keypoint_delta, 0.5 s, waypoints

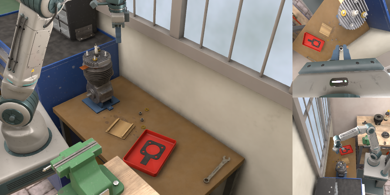R -102 579 1127, 0 100 1, -12 -1 99, 12. Base. Camera 943, 1 61 79, 100 -2 0

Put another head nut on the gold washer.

R401534507503500511494500485 B500500500
